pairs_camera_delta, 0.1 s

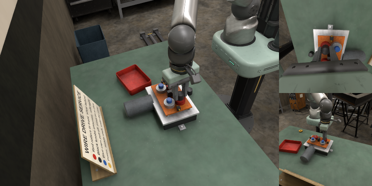R 143 6 734, 12 69 71, -91 37 -21, 26. Camera 648, -12 -69 -71

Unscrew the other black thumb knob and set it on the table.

position x=+0 y=-1 z=-1 rotation rx=-3.4 ry=-20.1 rz=-20.7 grip=-26
